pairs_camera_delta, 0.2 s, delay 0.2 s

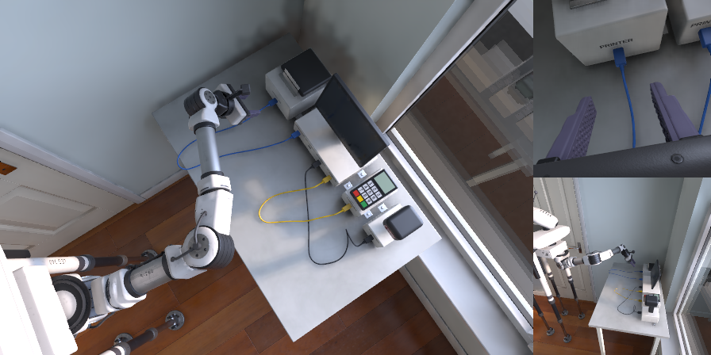R -50 -220 1125, 52 -16 84, 55 82 -18, 55. Base. Camera 1182, 0 -21 -98

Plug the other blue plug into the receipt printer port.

position x=-29 y=+12 z=-32 rotation rx=+0.0 ry=-0.5 rz=+0.1 grip=+5 | base forward=+0 left=+0 turn_left=+0.0
